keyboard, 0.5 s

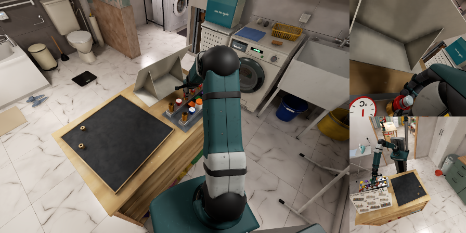R 72 685 718, 0 100 0, -6 0 100, 23, tips 15 27 124, 24 66 125, 7 64 125. Base. Head -18 52. Camera 778, 0 79 62, 100 0 0

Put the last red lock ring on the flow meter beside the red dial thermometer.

> f8 x15 thumb -1 0 0
